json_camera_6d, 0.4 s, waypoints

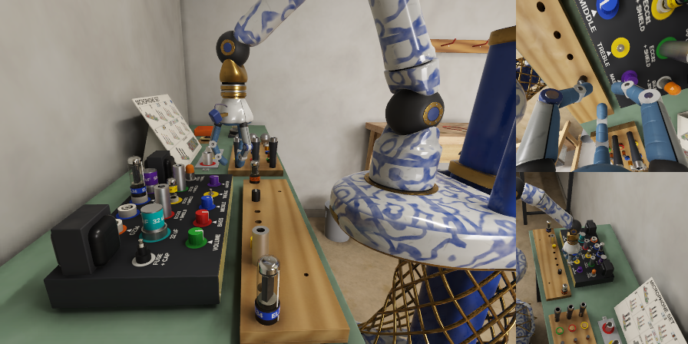R -59 -32 656, -2 95 32, -64 -25 73, 33, tips 0 -24 146, 21 12 147, -21 12 146. Base. Camera 318, 1 -95 -32
{"arm": {"position": [-0.059, -0.032, 0.656], "rotation": [-0.771, 0.190, -0.607, -0.636, -0.254, 0.728], "gripper": 0.033, "thumb": [0.000, -0.024, 0.146], "index": [0.021, 0.012, 0.147], "middle": [-0.021, 0.012, 0.146]}, "base": [0.000, 0.000, 0.000]}

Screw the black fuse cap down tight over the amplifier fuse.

{"arm": {"position": [-0.005, 0.032, 0.681], "rotation": [-0.380, 0.295, -0.877, -0.925, -0.126, 0.358], "gripper": 0.034, "thumb": [0.000, -0.025, 0.146], "index": [0.021, 0.012, 0.147], "middle": [-0.021, 0.012, 0.147]}, "base": [0.000, 0.000, 0.000]}
